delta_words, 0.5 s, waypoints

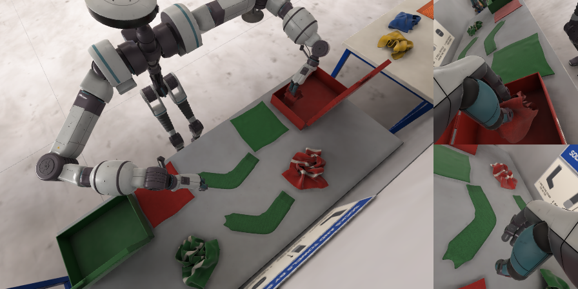R -183 999 248, 0 100 0, 100 0 1, 40, tips 21 28 153, 30 88 154, 6 88 154. L 401 1027 840, 0 100 0, 64 0 77, 10, tips 20 -42 153, 30 -70 155, 6 -75 154. Base. Camera 1988, -6 90 42, 100 7 0

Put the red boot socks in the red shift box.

R right 0 close 1t500500500i500500500m500500500 L left 2 down 54 away 2 cw 1 close 10t502487496i499510497m500503499 B500500500
